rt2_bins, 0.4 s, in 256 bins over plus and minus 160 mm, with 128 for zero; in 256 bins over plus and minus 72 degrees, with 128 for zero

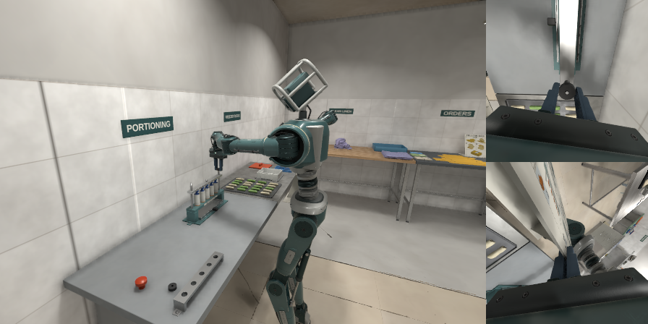R 109 -409 252, -40 61 -68, -87 -1 50, 2. L 547 -69 226, 0 1 -100, 98 -20 -1, 29. Base. Camera -157 1169 638, 38 -89 -25, -92 -40 1

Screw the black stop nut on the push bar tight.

0 128 128 128 128 128 128 254 129 128 128 128 128 120 199 128 128 128
